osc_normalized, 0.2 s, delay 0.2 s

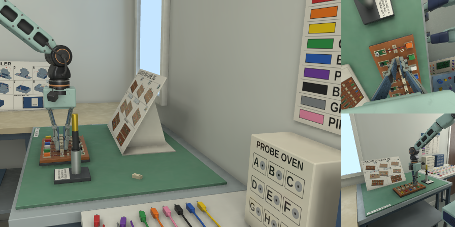R 406 106 57, 0 1 -100, -100 0 0, 11. Base. Camera 396 -974 374, 33 92 -20, 94 -33 3

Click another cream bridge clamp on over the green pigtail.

[0.000, 0.000, 0.000, 0.000, 0.000, 0.000, 0.66, 0.000, 0.000, 0.000]
